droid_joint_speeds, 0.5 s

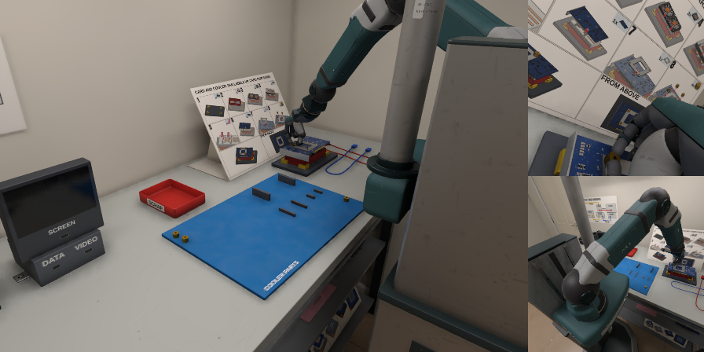R joints -65 53 87 3 0, 323 612 67, 0 0 -100, 42 91 0, 1, tips 17 35 106, 19 58 109, 7 44 70. Torso joints 714. Base. Camera -625 25 478, 72 54 -43, 60 -80 2

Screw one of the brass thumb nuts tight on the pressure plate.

[0.00, 0.00, 0.00, 0.00, 0.00, 0.94, -0.012, -0.015, 0.006, 0.005, 0.020, 0.006, 0.000, 0.000, 0.000, 0.000, 0.000, 0.000, 0.000]
